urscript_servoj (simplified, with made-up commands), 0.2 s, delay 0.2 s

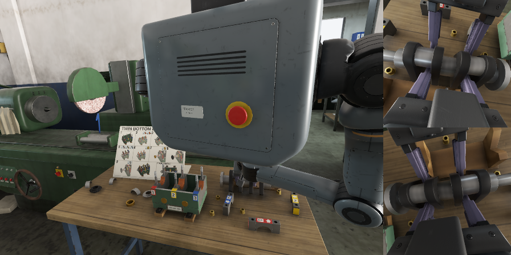R joints 19 12 -79 104 44 -82 21, 366 62 878, 46 12 -88, 26 -97 1, 62. L joints 77 -5 -140 40 -68 67 -31, 423 77 868, -68 -18 -71, -26 97 0, 62. Torso joints 510. Base. Camera -423 -168 1370, 81 51 -28, 52 -85 -5
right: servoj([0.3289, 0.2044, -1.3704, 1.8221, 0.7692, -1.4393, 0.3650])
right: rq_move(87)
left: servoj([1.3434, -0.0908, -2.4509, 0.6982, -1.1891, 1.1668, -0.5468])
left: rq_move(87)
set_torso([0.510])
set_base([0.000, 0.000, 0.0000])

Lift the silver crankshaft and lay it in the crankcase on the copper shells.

right: servoj([0.3320, 0.2010, -1.3720, 1.8070, 0.7702, -1.4179, 0.3726])
right: rq_move(113)
left: servoj([1.3303, -0.1267, -2.5298, 0.6454, -1.1560, 1.2449, -0.5385])
left: rq_move(114)
set_torso([0.511])
set_base([0.000, 0.000, 0.0001])
